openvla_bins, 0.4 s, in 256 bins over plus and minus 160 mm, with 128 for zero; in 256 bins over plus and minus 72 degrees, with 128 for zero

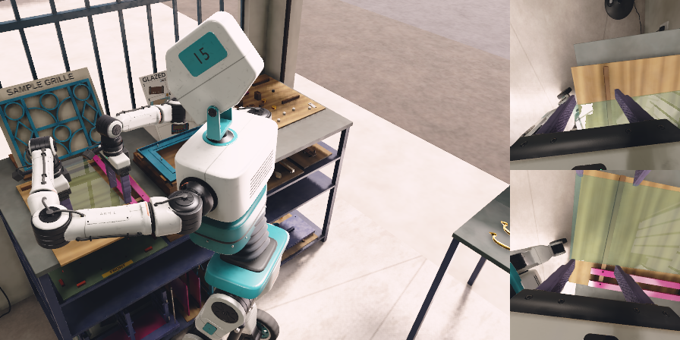R -461 74 1499, -5 80 59, -65 -48 59, 95. L -603 140 1394, -1 78 62, -65 -48 59, 95. Base. Camera 1123, 4 -79 -61

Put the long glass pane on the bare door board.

100 136 154 130 131 129 190 98 136 156 130 130 128 189 128 128 128
